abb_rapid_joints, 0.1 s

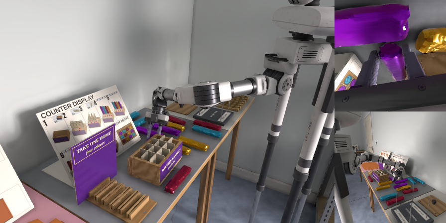R joints -32 89 108 97 113 95 42, 775 -25 27, 16 48 -86, -94 33 1, 39. Torso joints 668. Base. Camera 698 1019 633, 1 -91 -40, -100 -2 3
MoveAbsJ [-32.1,89.4,108.2,96.6,113.4,94.7,42.1], vmax, fine, tool0;
g_MoveTo 38.7;
Set_torso [667.6];
Set_base [0.0,0.0,0.0];

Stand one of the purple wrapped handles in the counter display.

MoveAbsJ [-32.9,90.7,106.9,97.7,112.4,95.1,42.3], vmax, fine, tool0;
g_MoveTo 35.3;
Set_base [-0.2,0.1,0.0];
